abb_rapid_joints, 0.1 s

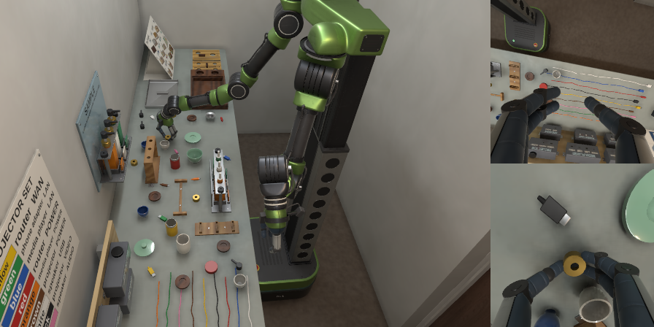R joints 11 23 49 -20 -37 -148, 623 -343 22, -3 2 -100, -86 51 4, 23, tips 0 -19 143, 12 21 146, -12 21 146. L joints 60 18 128 -23 -110 -160, 265 617 416, 0 0 -100, -9 100 0, 36, tips 0 27 145, 12 -26 147, -12 -26 147. Torso joints 829. Base. Camera 465 1187 1288, -13 -71 -69, -99 12 7
T_ROB_R: MoveAbsJ [10.7,23.1,48.6,-20.0,-37.1,-147.8], vmax, fine, tool0;
T_ROB_R: g_MoveTo 23.1;
T_ROB_R: Set_thumb [0.0,-19.1,143.4];
T_ROB_R: Set_index [11.5,21.1,146.2];
T_ROB_R: Set_middle [-11.5,21.3,145.9];
T_ROB_L: MoveAbsJ [59.9,18.1,127.9,-23.1,-109.9,-159.9], vmax, fine, tool0;
T_ROB_L: g_MoveTo 35.7;
T_ROB_L: Set_thumb [0.0,26.7,145.4];
T_ROB_L: Set_index [11.5,-25.8,146.8];
T_ROB_L: Set_middle [-11.5,-26.4,146.5];
Set_torso [829.4];
Set_base [0.0,0.0,0.0];

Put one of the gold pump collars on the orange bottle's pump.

T_ROB_R: MoveAbsJ [10.5,18.7,61.9,-16.3,-45.2,-153.1], vmax, fine, tool0;
T_ROB_R: g_MoveTo 8.1;
T_ROB_R: Set_thumb [0.0,8.5,129.7];
T_ROB_R: Set_index [11.5,-4.4,136.2];
T_ROB_R: Set_middle [-11.5,-3.3,136.0];
T_ROB_L: MoveAbsJ [60.0,18.1,128.0,-23.0,-109.9,-160.0], vmax, fine, tool0;
T_ROB_L: g_MoveTo 35.8;
T_ROB_L: Set_index [11.5,-25.9,146.8];
T_ROB_L: Set_middle [-11.5,-26.0,146.4];
